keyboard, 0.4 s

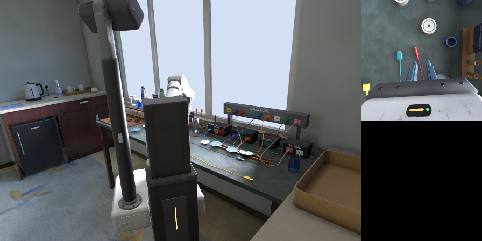R -21 510 1609, -28 93 25, 65 -1 76, 22. Base. Camera 615, -2 30 95, 100 6 0

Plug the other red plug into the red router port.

> a35 f31 w10 q9
